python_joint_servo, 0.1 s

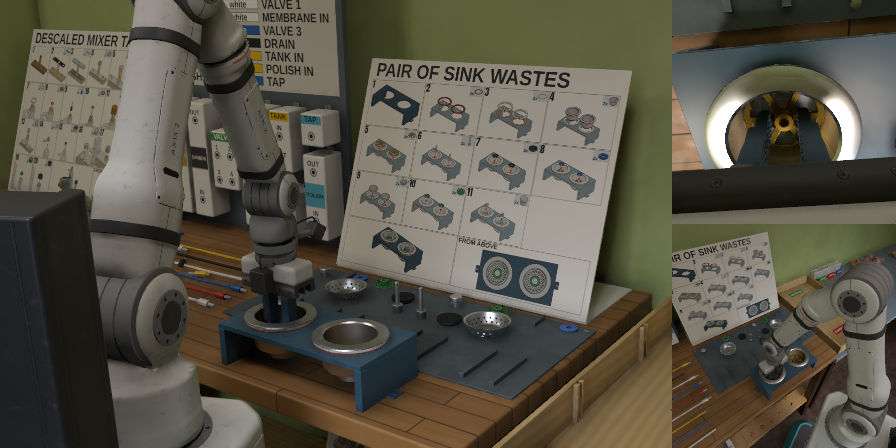R joints 9 18 136 0 25 14, 410 -56 44, 1 0 -100, -40 -92 0, 23. Torso joints 512. Camera -828 -525 618, 92 27 -29, 27 -96 -5
arm.servo_j([0.158, 0.320, 2.382, 0.000, 0.434, 0.252])
arm.gripper.move(0.023)
torso.move(0.512)

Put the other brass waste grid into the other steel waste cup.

arm.servo_j([0.158, 0.321, 2.381, 0.000, 0.434, 0.252])
arm.gripper.move(0.028)
